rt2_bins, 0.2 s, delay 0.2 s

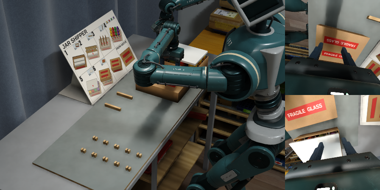R 498 -162 140, 2 -1 -100, 100 -1 2, 60. L 387 18 129, 0 -1 -100, 100 0 0, 60. Base. Camera -278 1465 1120, 40 -72 -58, -88 -48 0

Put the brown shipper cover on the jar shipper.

0 110 138 124 129 128 130 116 138 148 127 128 128 128 116 128 128 128
